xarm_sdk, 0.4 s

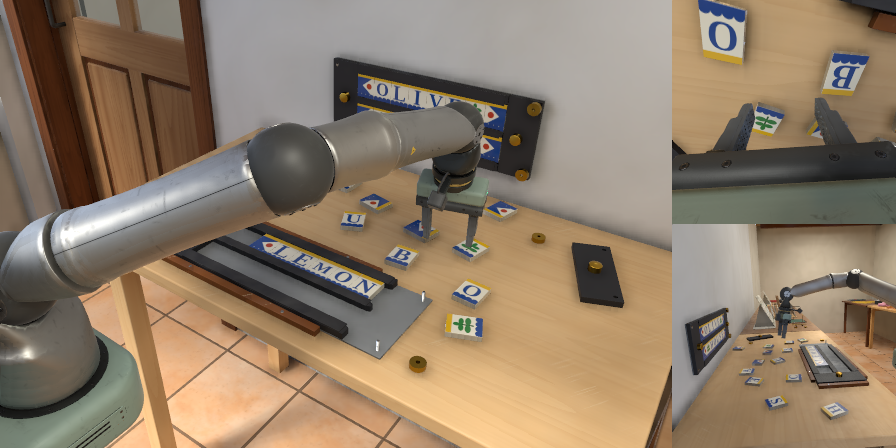R 630 -313 934, 17 5 -98, -27 96 0, 65. Base. Camera -205 -672 1512, 69 50 -53, 59 -81 0
arm.set_servo_cartesian([630.4, -312.9, 934.1, 179.8, 10.4, -164.6])
arm.set_gripper_position(500)
base.move(0.0, 0.0, 0.0)

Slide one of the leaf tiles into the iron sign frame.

arm.set_servo_cartesian([701.4, -328.7, 914.9, 179.7, 14.8, -193.6])
